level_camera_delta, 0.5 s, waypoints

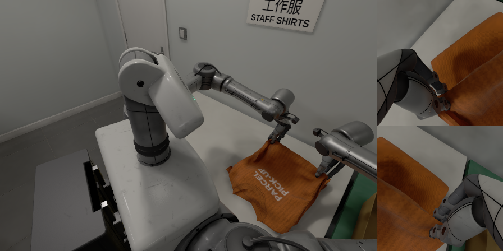R 512 615 448, -29 94 -18, 80 34 49, 3, tips 16 36 135, 25 54 136, 9 56 136, -11 51 131. L 399 616 635, -29 94 -17, -80 -34 -49, 0, tips 17 -39 135, 26 -54 136, 2 -54 135, -11 -50 131. Base. Camera 792, -1 63 78, 100 2 0

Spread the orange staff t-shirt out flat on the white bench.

R528531517500500500497t506545478i493476487m496486493r500495497 L528532517500500500500t506457477i492524488m504512493r500497501 B500500500
